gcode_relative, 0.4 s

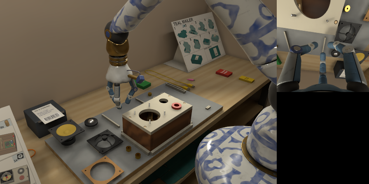R 548 88 133, -1 -1 -100, 36 93 -1, 31, tips 0 -24 147, 21 12 147, -20 12 147. Base. Camera -30 545 584, 64 -60 -49, -68 -73 0

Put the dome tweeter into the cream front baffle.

G91 G1 X55.2 Y57.9 Z-24.7 A0.0 B0.2 C7.8 S45.5
M100 (thumb) 0.0 -4.9 0.0
M100 (index) 3.9 2.2 0.0
M100 (middle) -4.2 1.5 0.0
